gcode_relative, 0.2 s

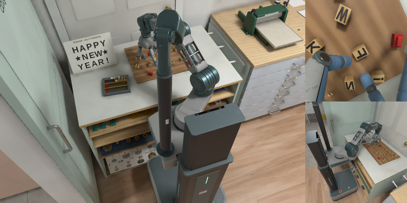R 620 51 81, 0 0 -100, -18 98 0, 30, tips 0 -24 157, 124 0 138, 0 25 158, -124 0 138. Base. Camera -623 350 1206, 60 -15 -78, -30 -95 -5

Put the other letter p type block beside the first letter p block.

G91 G1 X19.4 Y-54.3 Z0.0 A-0.1 B0.3 C3.9 S29.7
